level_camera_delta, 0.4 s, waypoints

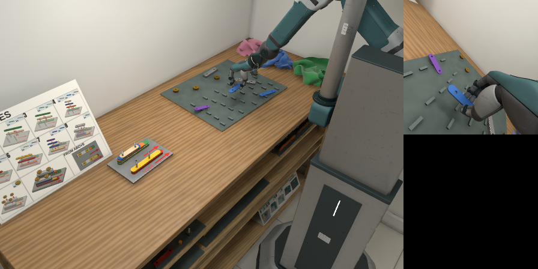R 181 827 1334, 1 100 5, -79 -3 61, 15, tips 16 32 124, 24 61 125, 7 61 125. Base. Camera 924, 2 64 77, 100 -3 0

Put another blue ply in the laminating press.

R499500498500500500486t502520493i499491497m499490496 B498500501
